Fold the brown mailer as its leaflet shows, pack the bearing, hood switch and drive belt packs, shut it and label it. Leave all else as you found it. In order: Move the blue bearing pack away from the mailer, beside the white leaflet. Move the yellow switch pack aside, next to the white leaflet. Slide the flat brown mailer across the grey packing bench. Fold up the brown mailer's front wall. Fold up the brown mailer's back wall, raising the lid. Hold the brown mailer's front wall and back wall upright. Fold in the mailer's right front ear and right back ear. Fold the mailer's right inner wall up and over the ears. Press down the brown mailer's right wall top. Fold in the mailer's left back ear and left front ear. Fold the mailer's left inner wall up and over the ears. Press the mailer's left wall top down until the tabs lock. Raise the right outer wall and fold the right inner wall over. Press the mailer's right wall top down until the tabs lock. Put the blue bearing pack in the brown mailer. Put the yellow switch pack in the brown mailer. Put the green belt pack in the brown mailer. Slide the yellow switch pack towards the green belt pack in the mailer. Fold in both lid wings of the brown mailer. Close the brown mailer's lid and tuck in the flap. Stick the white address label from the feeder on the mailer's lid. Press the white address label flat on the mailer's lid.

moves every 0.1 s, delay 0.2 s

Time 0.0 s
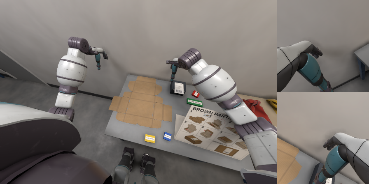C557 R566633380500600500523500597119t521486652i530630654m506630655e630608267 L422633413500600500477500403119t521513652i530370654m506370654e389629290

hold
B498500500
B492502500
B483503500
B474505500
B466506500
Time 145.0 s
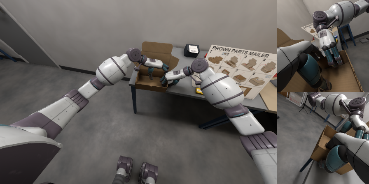C557 R552643356485599503403485517004t523547651i530570654m506571653e628609253 L538630371534594495406533490090t521498653i530387655m506387654e408617309

L498509502
Li499503500
hold
L501507502i498506501
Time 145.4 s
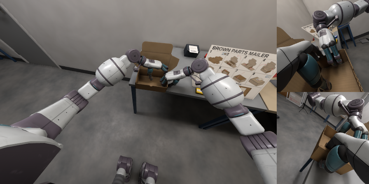C557 R552643356485599503403485517004t523547651i530570654m506571653e628609253 L538631371535593495407535490092t521498653i531383654m506387654e408617308

hold
Li498507501
Li498508501
Li498508501
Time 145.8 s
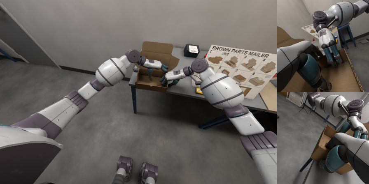C557 R552643356485599503403485517004t522547651i530570654m506571653e628609253 L538632371536593495407535490092t521498653i531383654m506387654e408618308

L500510502i498509501
L498514502i498509501
L497517503i498510501
R500505501 L498519503i497512501
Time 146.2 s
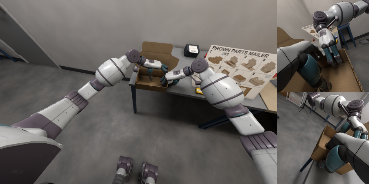C557 R552643356485599503403485517004t522547651i530570654m506571653e628609253 L538632371537593495407536491092t521498653i531384654m506387654e408618308

L499520503i497514501
L498520503i497518502
L498521503i496521502e499496504
Rt502517494m500491495 L499521503i496524502
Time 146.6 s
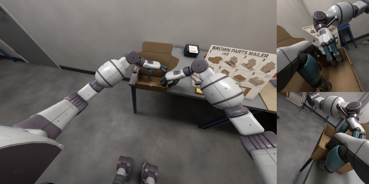C557 R552643356485599503403485517004t522547651i530571654m506571653e628609254 L537633372539592495408538491095t521498653i531378653m506387654e407619307

Li496527502
Li496529502
Li496532502
Li496534502
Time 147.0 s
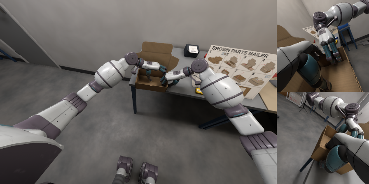C557 R552643356485599503403485517004t522547651i530571654m505572653e628609254 L536634372541591495409540492096t521498653i531376653m506387654e406619306

Li496535501
Li496537501
L500519503i496538500
L501511502i496539500
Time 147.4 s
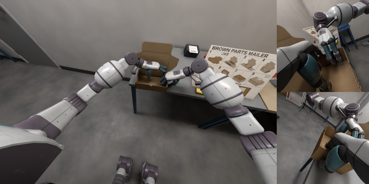C557 R552643356485599503403485517004t522547651i530571654m505572653e628609254 L537634372541591495409541492095t521498653i531377653m506387654e406619306

L503502501i496540499
L504493500i497540498
L499485499499498508500
L484468494502496508500i501489501
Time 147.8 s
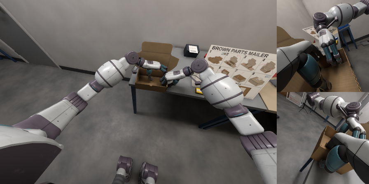C557 R551643356485599503403485517004t522548651i530571654m505572653e628609253 L538632371540592495408539491091t521498653i529386655m506387654e407618307

L466459489504494509500i502472502
R500502500 L454463489503492509500i503473501
R499500502m501490495 L449471496501491508500i502485500
R495500510 L444481507497491506500
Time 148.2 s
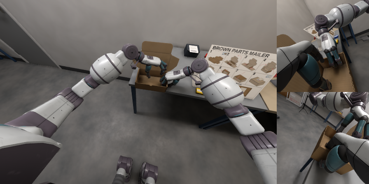C557 R551643356485599503403485517003t522548651i530571654m505572653e628609253 L530621369529596499405529487083t521497653i528402655m506387654e399612309

R492500518500501500500 L439490516494490505500
R490500522500502500500 L435496520492489506500
R489500523500503501500 L435497521491489506500
R490500522 L436497521492490505500
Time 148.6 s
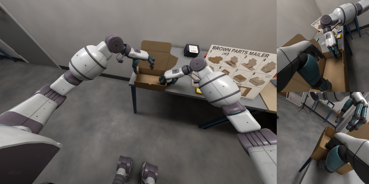C557 R550643360485599502403485517004t522547651i530571654m506572653e626609256 L506612371520598501406519472090t521498653i530387655m506387654e382602306

R490501522501502500500 L436497520492490505500
R490500522501502499500 L436496520492489506500
R490500521500502500500 L440496519493490505500
R494500513 L463498512495494503500
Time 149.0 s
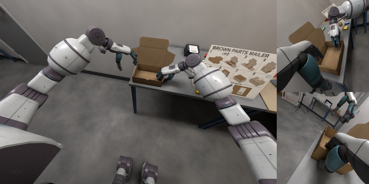C557 R545643369485599503403484520004t523547651i530571654m506572653e620609264 L477611379513599491411508456090t521498653i530387655m506387654e367593301

L487500504
hold
R501501499501500500500 L503500499501500501500
hold
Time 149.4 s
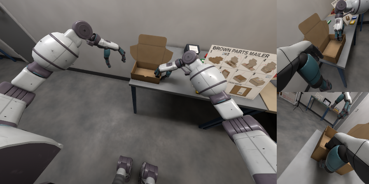C557 R543643375485599503404485522004t523547651i530571654m506572653e617608269 L461609384510598485415500447090t521498653i530387655m506387654e362587298

hold
hold
hold
R501499499
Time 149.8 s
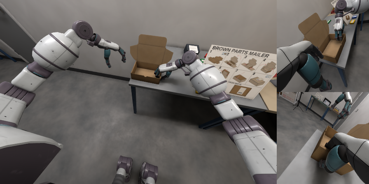C557 R543643375485599503404485522004t523547651i530571654m506571653e616609269 L461609384509598485415500447090t521498653i530387655m506387654e361587298

hold
Rt501516494i499487495m501489494 L500500500
hold
hold
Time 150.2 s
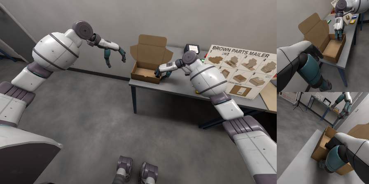C557 R543643375485599503404485522004t523547651i530571654m506571653e616609269 L461609384509598485415500447090t521498653i530387655m506387654e361587298

Rt501508498i500493498m500495498
Rt500501500i501500500m499500500
Rt500499500m500501500
Ri500501500
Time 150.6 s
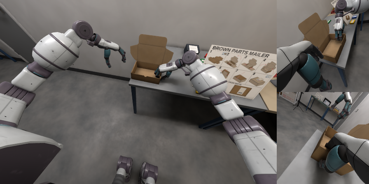C557 R543643375485599503404485522005t523547651i530572654m506572653e616609269 L461609384509598485415500447090t521498653i530387655m506387654e361587298

Rt500499499m500501499
Ri499501500
Rt500495500i500505499m500506500
Rt499488501i500511499m500509501
Rt499484502i500513500m500512501
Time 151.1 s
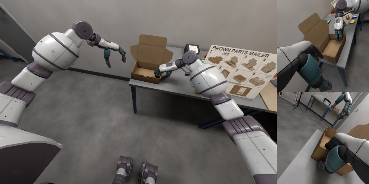C557 R543643375485599503404484522009t523545651i530574655m506574653e616609269 L461609384509598485415500447090t521498653i530387655m506387654e361587298

Rt499486502i500511501m500511501
Rt500492501
hold
Rt500499500
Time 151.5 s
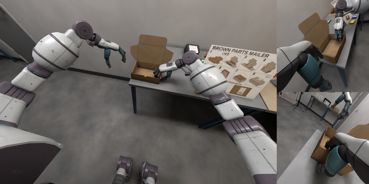C557 R543643375485599503404484522033t522532652i530586654m506584654e617609269 L461609384509598485415500447090t521498653i530387655m506387654e361587298

hold
hold
R500499500
hold
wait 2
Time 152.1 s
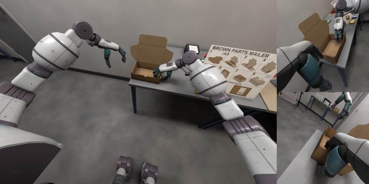C557 R543643375485599503404484522043t521526653i530589655m506589654e617609269 L461609384509598485415500447090t521498653i530387655m506387654e361587298

R500479499t500497500i500504500m500504500
R501458498t500493500i500507500m500507500
R505447495t500490500i500510500m500510500
R511451490t500489500i500510500m500510500
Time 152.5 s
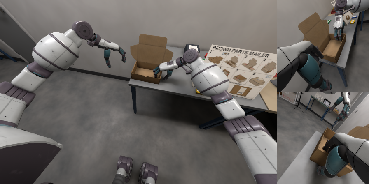C557 R543636375485599504404484522046t521525653i530592655m506592654e617608269 L461609384509598485415500447090t521498653i530387655m506387654e361587298

R522459485500501499500t500489500i500511500m500511500e523482492
R534471480501501497500t500489500i500511500m500511500
R547485475502501495500t500489500i500511500m500511500
R555496471503501493500t500489500i500511500m500511500
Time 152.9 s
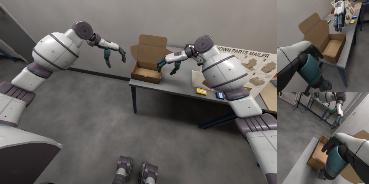C557 R550617370487599505404486523073t521512653i530605655m506605655e624600269 L461610384510598485415500447090t521498653i530387655m506387654e361587298

R559502470503502492500t500489500i500510500m500511500
R560502471503502492500t500489500i500510500m500511500
R560502474502501494500t501490500m500510500
R562502476501501495500t500492499m500507500e527481460 L500500500
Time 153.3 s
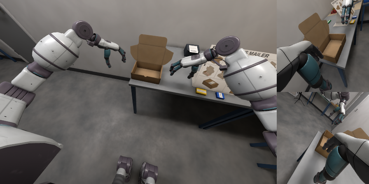C557 R574615358497599510403495525102t521497653i530619655m505620655e639595254 L461609384510598485415500447090t521498653i530387655m506387654e361587298

R564503480t500496499i500504499e523480463
R565503482e519482468
R565504483e515484471
R565504484e513485474
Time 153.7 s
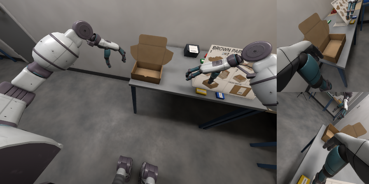C557 R601616348503599512403500526119t521488652i530626654m505628655e650587236 L461609384510598486415500447090t521498653i530387655m506387654e361587298

R565503484e511484478
R564504483e510484481
R564503483
R560503485
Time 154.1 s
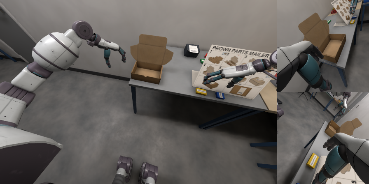C557 R630618341502599512403499526119t521488652i530628654m505628655e656580224 L461609384509598485415500447090t521498653i530387655m506387654e361587298

R538502491
R513501497
hold
hold
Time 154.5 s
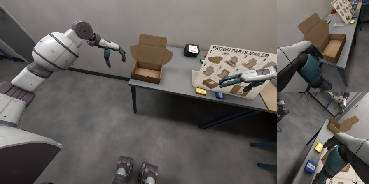C557 R650619336502599512403499526119t521487652i530628654m505628655e659576219 L461609384509599486415500447090t521498653i530387655m506387654e361587298

hold
hold
R500522500t500502501i499494501m500497500
R499544501500501500500t500505501i499491501m500494500
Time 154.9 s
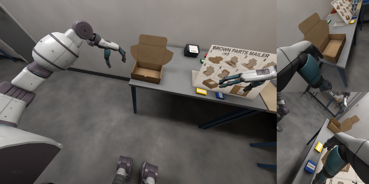C557 R650618336503599512403500526119t521487652i530628654m505628655e659576219 L461609384509598485415500447090t521498653i530387655m506387654e361587298

R499552501t500508501i500489500m500491500
R500545501t500510501i500490500m500490500
R500535500t500510501i500490500m500489500
R499525499t500507500i500490500m500489500
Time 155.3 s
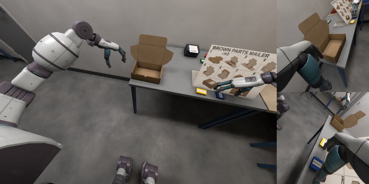C557 R650635336503599511404500527105t521493653i530616655m505620655e657581219 L461609384509598485415500447090t521498653i530387655m506387654e361587298

R500513499i500489500m500489500
Rt500502498i500489500m500489500
Rt500505499i500489500m500489500
Rt500508500i500489500m500489500
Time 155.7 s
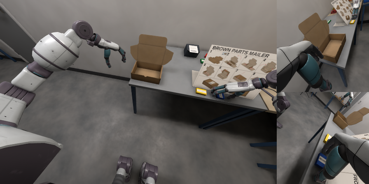C557 R650644336503599512404500527083t521502654i530604655m506606655e655586219 L461609384509598485415500447090t521498653i530387655m506387654e361587298

Rt500510500i500488500m500489500
Rt500511500i500488500m500489500
Rt500511500i500488500m500489500
Rt500511500i500493500m500494500
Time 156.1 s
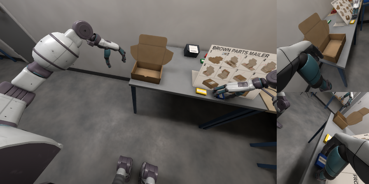C557 R650644336503599512404500527059t521512653i529591655m506592655e655586219 L461609384509598485415500447090t521498653i530387655m506387654e361587298

Rt500511500i500494500m500494500
Rt500502500i500495499m500498499
Rt500506499i500492498m500496498
Rt501512498i500489497m501495498
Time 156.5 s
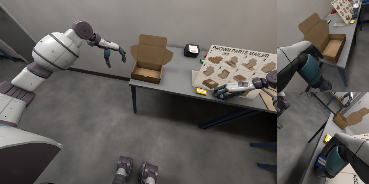C557 R650644336503599512404500527044t521520654i529585656m505585655e655586219 L461609384509598485415500447090t521498653i530387655m506387654e361587298

Rt501514498
Rt501516497i500487497m500493498
Rt501516498
hold
hold
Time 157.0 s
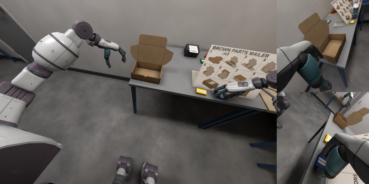C557 R650644336503599512404500527043t522520653i529583655m506584654e655586219 L461609384509598485415500447090t521498653i530387655m506387654e361587298

R500482500e505489499
R500463500
R500448501
R496448501
R486454505
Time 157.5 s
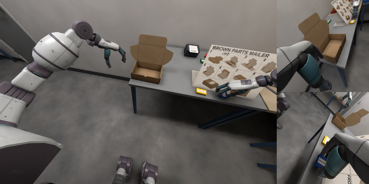C557 R650636336503599512404500527043t521519653i529582655m505583654e656582218 L461609384509598485415500447090t521498653i530387655m506387654e361587298

R471467510
R454483517
R441494522e492511522
R435499524e490514526
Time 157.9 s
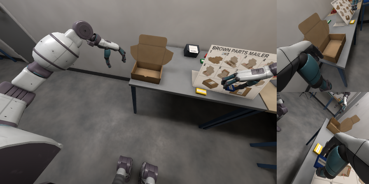C557 R643618338504599512404500527043t521519653i529582655m505583654e658577221 L461609384509598485415500447090t521498653i530387655m506387654e361587298

R435498524e487515529
R435499523501499501500e484517531
R436498523e482516533
R435500523500499501500e480516536
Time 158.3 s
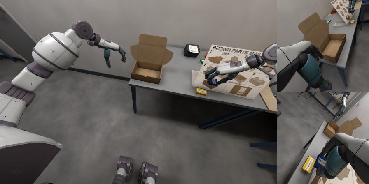C557 R617616348504599511404501527043t521519653i529582655m505583654e654583231 L461609384509598485415500447090t521498653i530387655m506387654e361587298

R435499524
R435499523
R435499523
R435498523501499500500
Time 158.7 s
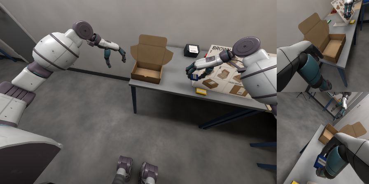C557 R589616358503599511403500525043t521519653i529582655m505583654e645590247 L461609384509599485415500447090t521498653i530387655m506387654e361587298

R435499523
R436499524
R436500523
R436499522
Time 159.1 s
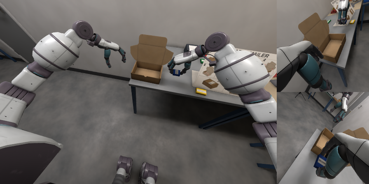C557 R561615368503599511403500524043t521519653i529582655m505583654e632595265 L461609384509599485415500447090t521498653i530387655m506387654e361587298

R439502521e464502535
R453513516
R471527511501499501500
R488539505
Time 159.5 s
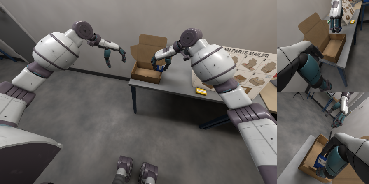C557 R533616377503599511403500524043t521519653i529582655m505583654e616597281 L461609384509599485415500447090t521498653i530387655m506387654e361587298

R498545501
R502542499
R501535500
R501526500
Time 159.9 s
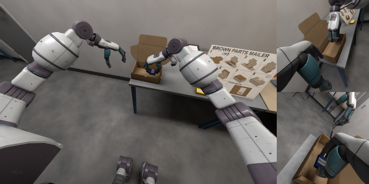C557 R525630380503599512403500523043t521519653i529582655m505583654e609603282 L461609384509598485415500447090t521498653i530387655m506387654e361587298

R501520500
R500511499
hold
hold
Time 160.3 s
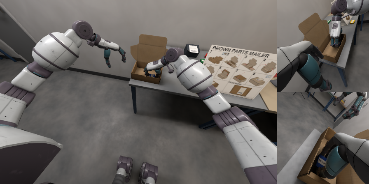C557 R525642380502599512403499523043t521519653i529582655m505583654e608607278 L461609384509598485415500447090t521498653i530387655m506387654e361587298

hold
Rt500508499i500494499m500497500
R500499500t501500500i500500501m500499500
R500498500t500499500i500501500m500501500
R500495500
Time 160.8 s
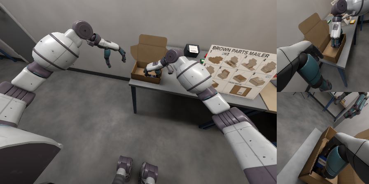C557 R525643380502599512403499523043t521519653i529582655m505583655e608608278 L461609384509598485415500447090t521498653i530387655m506387654e361587298

R499478500t499500500i500501499m500501499
R498460500t500499500m500502500
R496449499t500496500i500506500m500507500
R497451496t500495500i500512500m500512500
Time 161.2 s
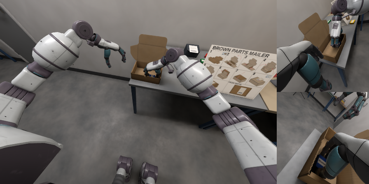C557 R525639380502599512403499524046t521517653i529584655m505584654e608607279 L461609384509598485415500447090t521498653i530387655m506387654e361587298

R514464491t500493500i500515500m500514500
R535479484499501500500t500492500i500514500m500513500e528489485
R554492479t500491500i500512500m500511500e538492471
R563498476t500490500i500511500m501511500
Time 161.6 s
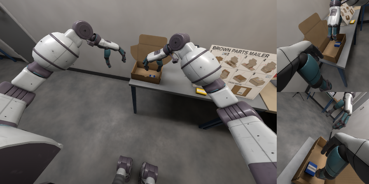C557 R524621379502599513403499523059t521513653i530593655m505594654e611600282 L461609384509598485415500447090t521498653i530387655m506387654e361587298

R566502475499501500500t500489500i500511500m501511500
R566502476t500489500i500511500m500511500
R566502476t500490500i500511500m500511500
R566502476500501500500t500490498i500510499m500511500
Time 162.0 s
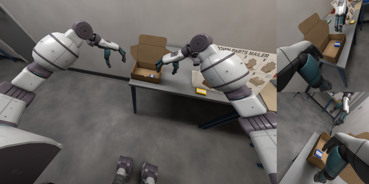C557 R551618369502599512403499525090t521500654i530611655m506611655e628597268 L461609384509598485415500447090t521498653i530387655m506387654e361587298

R567502476t500490497i500506500m500511500
R567502475499501499500t500488495i500510498m500511499
R566502475499501499500t501489494i500511496m500510497e527482460
R565502476t500489494i500513494m500510495e524480461
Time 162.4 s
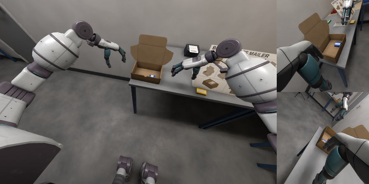C557 R579618358502599513403499526117t521487652i530624655m506625655e642593249 L461609384510598485415500447090t521498653i530387655m506387654e361587298

R565501476499501500500t497493495i500509495m500508495
R561500477t500497498i500508496
R538501485499501499500t501500500i500507496m500502499
Rt504502501i501507496
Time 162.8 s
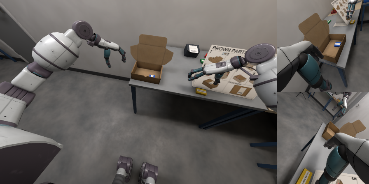C557 R608618348503599512404499527119t521474645i530634652m506638650e652585231 L461609384510598486415500447090t521498653i530387655m506387654e361587298

R499501501t501503501i501507496
Rt499503501
hold
Ri500505497
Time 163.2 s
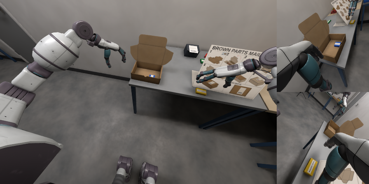C557 R618619344503599512404500528119t523475645i530637651m506640649e655583226 L461609384509598485415500447090t521498653i530387655m506387654e361587298

R500512500500501500500t500502502i500490504m500497502
R499533501500502500500t500505504i500486504m500493504
R499547502500502500500t500508505i500485503m500490505
R500548501t500510505i500490501m500489504
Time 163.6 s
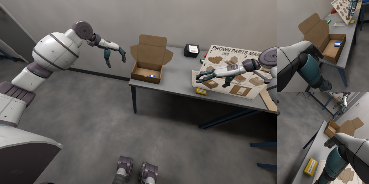C557 R618620344504599511404500529119t521477646i530634652m506639649e655583226 L461609384509599486415500447090t521498653i530387655m506387654e361587298

R500540500501501500500t500511504i500492500m500489502
R499530500t501511502i500491499m500489500
R500518500t500509501i500490500m500490500e499503499
R500508500t500509500i500490500m500490500
